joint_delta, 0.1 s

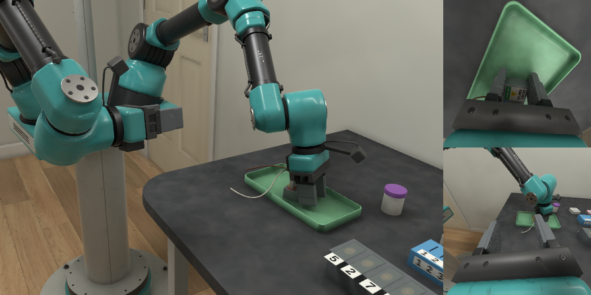R joints 7 46 80 66 83 42, 656 -144 214, -3 100 -5, 98 4 21, 60. L joints -10 62 74 -39 41 54, 810 132 25, 22 5 -97, 28 -96 1, 39. Camera 1279 -539 478, -69 60 -40, 64 77 4

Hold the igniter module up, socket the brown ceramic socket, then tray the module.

L500502501499498502461
